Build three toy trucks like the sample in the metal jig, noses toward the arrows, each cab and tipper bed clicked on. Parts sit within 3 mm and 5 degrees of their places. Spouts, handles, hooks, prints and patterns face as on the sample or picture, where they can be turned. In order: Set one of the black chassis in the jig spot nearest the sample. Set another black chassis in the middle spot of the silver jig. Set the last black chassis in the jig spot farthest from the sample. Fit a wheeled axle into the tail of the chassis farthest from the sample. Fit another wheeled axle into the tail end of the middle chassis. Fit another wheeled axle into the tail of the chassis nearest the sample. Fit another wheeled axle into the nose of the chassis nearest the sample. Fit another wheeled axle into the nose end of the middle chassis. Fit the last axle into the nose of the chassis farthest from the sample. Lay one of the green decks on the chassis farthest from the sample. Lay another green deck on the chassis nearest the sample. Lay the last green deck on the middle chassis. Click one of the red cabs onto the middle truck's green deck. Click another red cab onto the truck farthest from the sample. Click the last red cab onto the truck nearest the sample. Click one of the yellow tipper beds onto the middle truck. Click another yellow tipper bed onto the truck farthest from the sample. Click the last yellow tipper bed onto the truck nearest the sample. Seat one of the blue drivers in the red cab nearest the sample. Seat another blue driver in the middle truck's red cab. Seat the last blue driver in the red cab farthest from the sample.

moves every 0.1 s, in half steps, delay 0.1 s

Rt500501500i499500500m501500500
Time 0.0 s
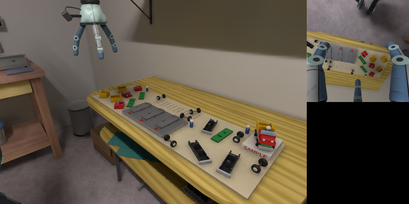C524 R449518409500600500461500592142t500418647i571541647m429541647e384425360

R509504494t500512500i490494500m510494500
R526510484501502498500
R551522468504506498500t500510499i491495499m509495499
R574532452505508496500t500507499i491495499m509495499
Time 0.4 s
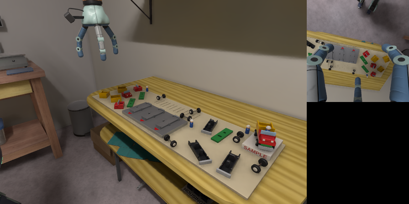C524 R453519406500600501462500592125t500429647i561535647m439535647e385425360

R587540442506508495500t500506500i490495500m510495500
R587540437506508495500t500505500i490494500m510494500
R584540435505510494500t500506500i489494500m511494500
R579540436505510494500t500507500i490494500m510494500
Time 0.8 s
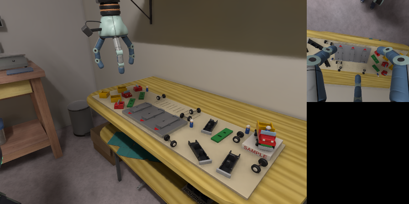C524 R471528394503600505468496595104t500437647i550529647m450529647e395429359

R574540435506508492500t500508500i490494500m510494500
R573540434506510492500t500508500i490494500m510494500
R568540433505510494500t500509500i490494500m510494500
R565540431505508494500t500509500i490494500m510494500
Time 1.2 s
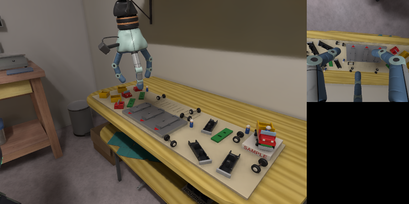C524 R487536380508599509474493596079t500446646i538522647m462522647e405434357

R561540430503508492500t500511500i490494500m510494500
R556540430503510492500t500512500i496497500m504497500
R552540429505510494500t500512500i496497500m504497500
R550540425506510492500t500512500i497498500m503498500
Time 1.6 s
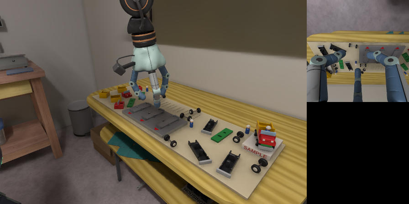C524 R500545364513598512480491598055t500460647i529517647m471517647e415440352

R539534437505508494500t500503499i493496498m508496498
R527524456502506494500t500513495i479488491m521488491
R514512478t500506499i493497498m506497498
R506504492t500515496i487493494m513493494
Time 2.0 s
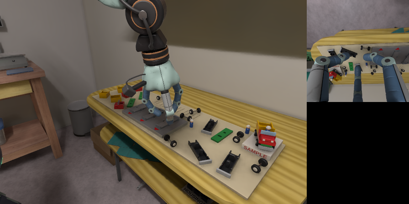C524 R507552352517597514485489598027t500472644i516509642m484509642e422446346

Rt500496503i511507505m489507505
hold
hold
hold
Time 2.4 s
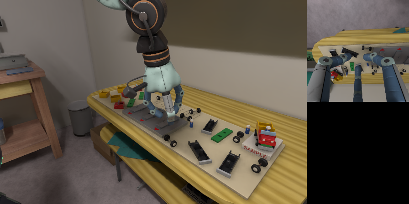C524 R508552352518597514485489598037t500472646i522513646m478513646e422446345

B503498503
B512493511
Rm499500500 B524486521
R506504499 B535479532
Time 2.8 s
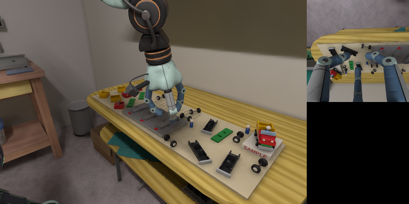C524 R510551355518597514483489598043t500470647i525515647m475515647e424446346

B544474540
B550471545
B553470547
B553470548
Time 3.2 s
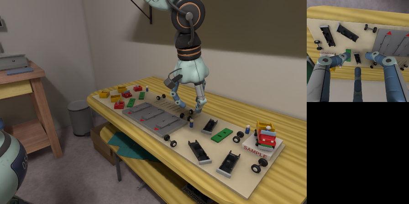C524 R531552371516597516471489595043t500470647i525515647m474515647e444446351

B549471545
B544474540
B535480532
B525486523
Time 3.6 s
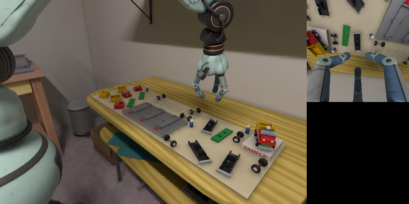C524 R551552390513597518459489591043t500470647i525515647m474515647e467446360

B513492512
hold
hold
hold
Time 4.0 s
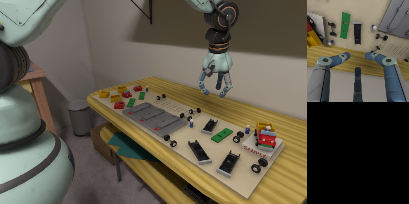C524 R554552396513597518456489589043t500470647i525515647m474515647e475446364

hold
hold
hold
hold
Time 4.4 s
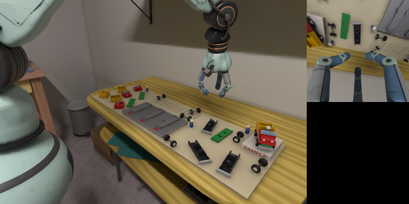C524 R554552396513597518456489589043t500470647i525515647m474515647e474446364

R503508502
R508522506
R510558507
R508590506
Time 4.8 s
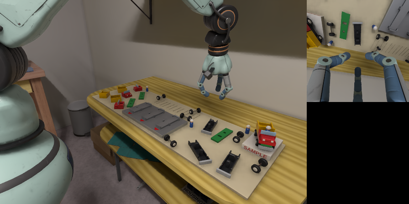C524 R555555397513597518456489589043t500470647i525515647m474515647e476447364

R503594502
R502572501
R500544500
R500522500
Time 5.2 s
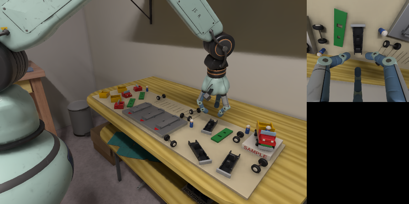C524 R556573397513597518456489589043t500470647i525515647m474515647e483456367

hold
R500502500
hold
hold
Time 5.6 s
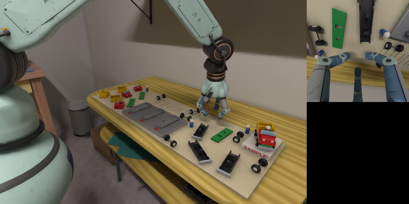C524 R556575397513597518456489589043t500470647i525515647m474515647e484458367

R482494487500498500500
R464490474500496500500
R451492462500496500500
R448500460500494500500
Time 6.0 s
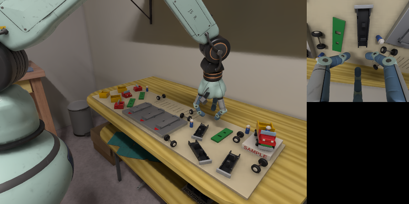C524 R551574394513597519455489588043t500470647i525515647m474515647e482455366

R464506474
R485508489
R497506498
hold
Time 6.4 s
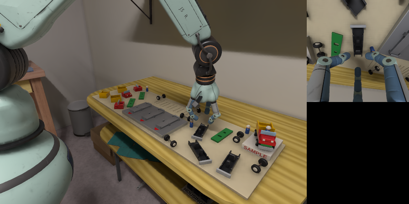C524 R545575389513597519453489587043t500470647i525515647m474515647e479450364

hold
R500516500
R500532500
R500540500
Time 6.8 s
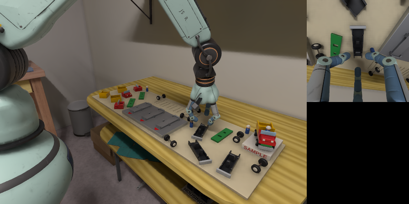C524 R544577389512597519453489587043t500470647i525515647m474515647e479451364

R500538500
R500530500
R500518500
R500510500
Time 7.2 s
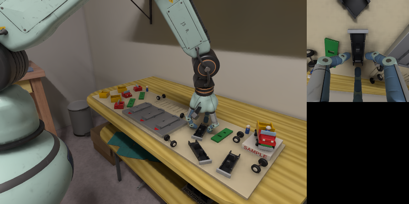C524 R545584389512597519452489587043t500470647i525515647m474515647e483456365

hold
Ri501500500
hold
Rt500506500i495497500m505497500
Rt500502499i498498499m503499499
Rt500506498i493495497m508496497
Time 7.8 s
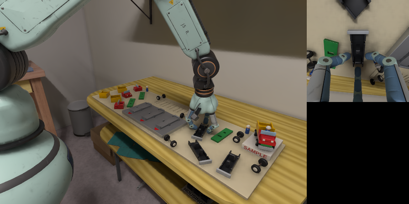C524 R545585389512597519453489587039t500473647i524514647m476514647e483456365

Rt500510497i488492495m513493495
Rt500511497i487492495m513492495
Rt500505498i494496498m505497498
R500494500t500502500i500496500m497502502
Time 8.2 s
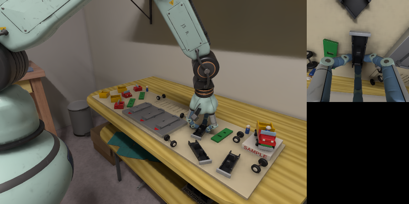C524 R545585389512597519453489587023t500477645i517513644m488507642e484456365

R500474500i501494500
R498448499t500502499
R490416503499502502500t500505499i497495499m500500501
R479396509499506502500
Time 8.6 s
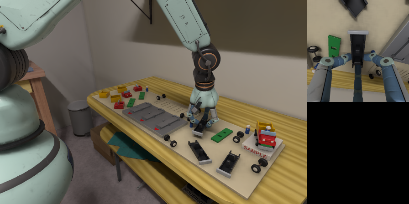C524 R544577389512597519453489587028t500476646i520512646m484509644e481453364

R442416525498516503500t500506498i495495498m502498499
R407456539496528505500t500506498i493494497m503498499
R394498547495532506500t500507497i492493496m504498498
R398526545495530506500t500508497i491492495m504498498
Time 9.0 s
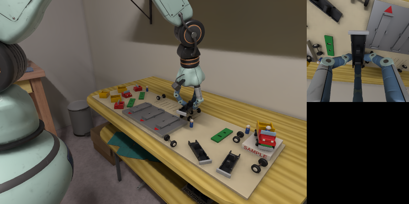C524 R530563395513598515467490594025t500477646i519512646m487508644e467440365

R428552532496522505500t500509497i491490495m504497498
R461564516499512502500t500510496i490489494m504497497
R484552505499506502500t500508497i493490496m501499499
R496528502t500505498i497492498m496503502
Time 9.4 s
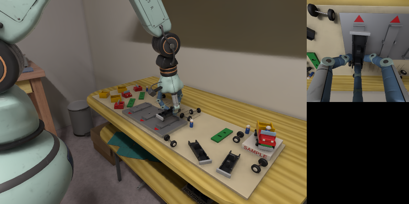C524 R516574401512599511480492598020t500477646i517513645m491505641e464440371

R500510500t500504499i499493499m494504504
Rm495503503
R500500500
Rt500505498
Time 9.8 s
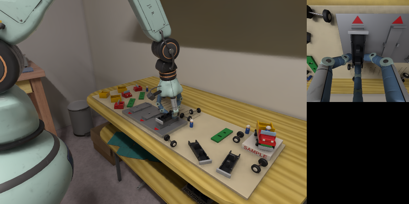C524 R516576401512599511481492598026t500476647i520512646m486508644e465442372

hold
R500504500498498503500
R502508501495496504500
R502514501
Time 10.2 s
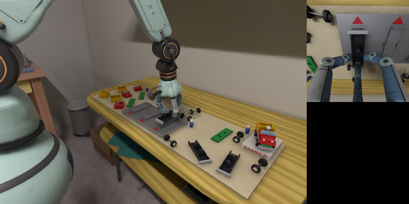C524 R516577401511599510480493598026t500477646i520512646m486508644e466442373

R500518500499500502500
R500514500
R500508500
hold
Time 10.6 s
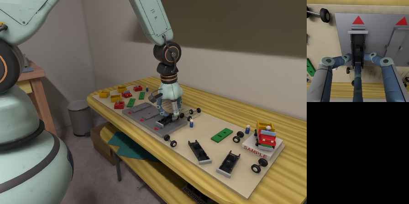C524 R516580401510599509479494598026t500477646i520512646m486508644e468445374

Rt500505498i494493497m501499499
Rt500506498i493492496m503498499
Rt500504499i496494498m499500500
Rt500503499i497496498m499501500
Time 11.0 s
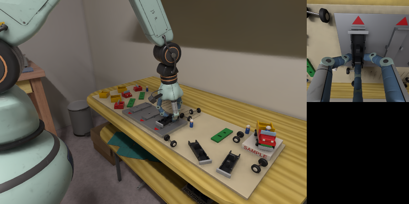C524 R516580401510599509479494598025t500477646i520512646m487507644e468445374

Rt500501499i499499499m499501500
Rt500499500i501501500m499501500
Rt500497500i503501500m497502500
Rt500495500i505502500m495503500
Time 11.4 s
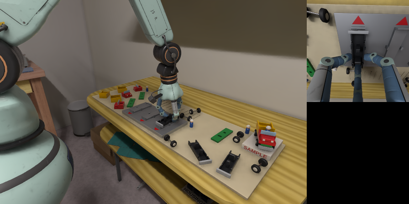C524 R516580401510599509479494598028t500475647i521513646m486508644e468445374

Rt500495500i505502500m492505502
Rt500497500m492504502
Rm494504502
Rm496502501
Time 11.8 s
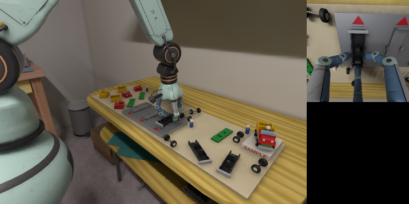C524 R516580401510599509479494598041t500470647i525515646m478513646e468445374

hold
hold
R500478500
R502454497
R513432482
